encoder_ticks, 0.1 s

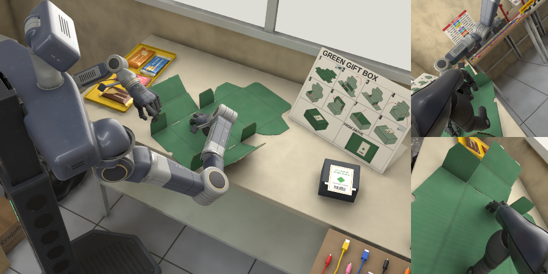R joints 24 59 -77 67 86 -62 -51, 526 -5 -3, 1 3 -100, 12 99 3, 96, tips 15 -37 105, 22 130 107, 4 130 108, -13 131 104, -30 124 84. L joints 77 41 -84 115 93 -74 -52, 356 83 109, 6 -41 -91, -14 90 -41, 21, tips 17 -21 106, 17 -72 108, 6 -43 74, -10 -40 66, -22 -39 60. Torso joints 512. Base. Camera -227 -1014 1263, 43 56 -71, 81 -59 2
2318,2723,1173,2811,3021,1346,1467,96,15,-37,105,22,130,107,4,130,108,-13,131,104,-30,124,84,2921,2510,1093,3356,3109,1205,1453,21,17,-21,106,17,-72,108,6,-43,74,-10,-40,66,-22,-39,60,512,0,0,2048

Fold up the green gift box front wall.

2307,2720,1165,2791,3015,1344,1467,96,16,-31,110,21,130,107,4,120,115,-12,131,104,-31,125,84,2997,2439,1000,3326,3082,1220,1366,33,15,-14,109,15,-80,111,6,-43,75,-10,-40,66,-21,-40,59,512,0,0,2048
